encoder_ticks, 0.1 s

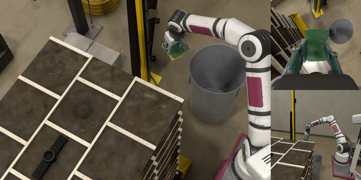R joints 60 42 45 89 -38 54 26, 783 -313 1033, 15 -11 -98, -49 -87 2, 47. Torso joints 430. Camera 299 632 2621, 29 -38 -88, -86 -51 -7
2726,2522,2564,3058,1614,2660,2340,47,430

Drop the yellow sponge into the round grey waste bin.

2724,2522,2563,3057,1613,2661,2341,45,430
